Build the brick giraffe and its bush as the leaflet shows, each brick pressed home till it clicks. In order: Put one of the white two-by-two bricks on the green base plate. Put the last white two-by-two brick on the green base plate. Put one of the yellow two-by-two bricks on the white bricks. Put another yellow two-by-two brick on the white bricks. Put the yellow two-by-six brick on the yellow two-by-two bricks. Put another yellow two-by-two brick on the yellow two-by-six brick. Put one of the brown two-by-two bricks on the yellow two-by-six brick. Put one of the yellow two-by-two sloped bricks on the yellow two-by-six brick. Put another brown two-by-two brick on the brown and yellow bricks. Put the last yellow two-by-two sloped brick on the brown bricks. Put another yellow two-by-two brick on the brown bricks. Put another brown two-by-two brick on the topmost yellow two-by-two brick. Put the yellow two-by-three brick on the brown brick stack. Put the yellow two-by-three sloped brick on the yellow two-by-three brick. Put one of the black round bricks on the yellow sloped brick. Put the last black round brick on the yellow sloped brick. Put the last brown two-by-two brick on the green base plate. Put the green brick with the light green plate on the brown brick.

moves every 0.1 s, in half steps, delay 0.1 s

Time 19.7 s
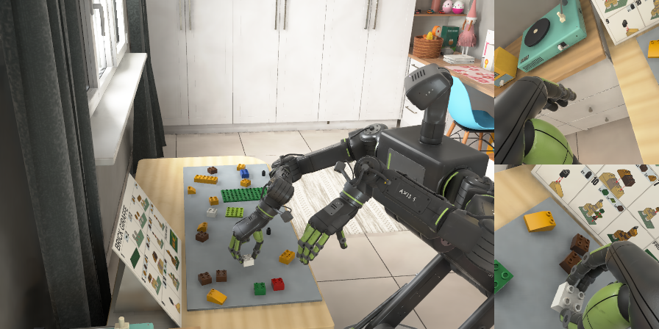C524 R502710557500600500404500471026t515527624i524568625m506568625r490542556l478542551e537677639 L546665499500600500593500537096t515512623i521394624m504394625r487393622l472396602e622634456

hold
R503490511
R504474528
R506460552
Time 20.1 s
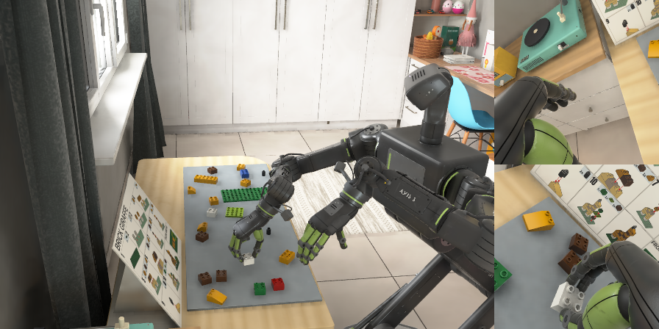C524 R502708560500600500404500471026t515527624i524568625m506568625r490543556l478542551e537676642 L546665499500600500593500537096t515512623i521394624m504394625r487393622l472396602e622634456

R510454580500502500500
R513454598500504500500e512474587
R515458605500504500500e520474594
R515462605500504500500e529474594
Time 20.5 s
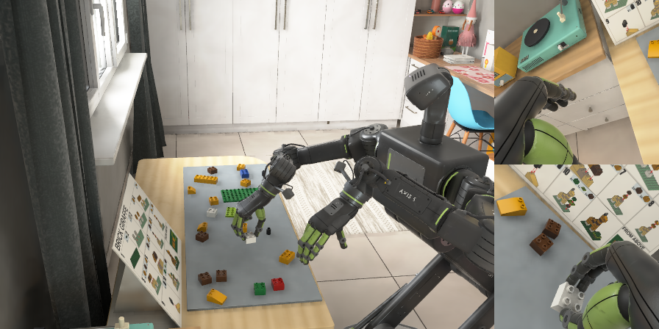C524 R504699579499600500404499474026t515527624i524568625m506568625r490543556l478542551e540671659 L546665500500600500593500537096t515512623i521394624m504394625r487393622l472396602e623634456

R514470606501504498500e537472594
R514474606501504498500e546468597
R514478608500504500500
R516482609500504500500
